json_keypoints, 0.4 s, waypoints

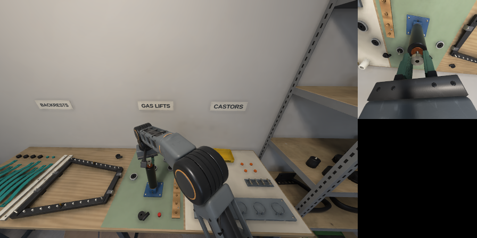R 467 336 263, 0 0 -100, -32 95 0, 27. Base. Camera 31 169 766, 87 2 -49, 2 -100 0
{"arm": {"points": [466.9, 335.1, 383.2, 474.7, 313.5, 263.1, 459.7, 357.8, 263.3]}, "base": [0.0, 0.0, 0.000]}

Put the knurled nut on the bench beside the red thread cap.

{"arm": {"points": [456.9, 327.6, 433.1, 457.0, 318.1, 313.0, 457.9, 338.1, 313.1]}}
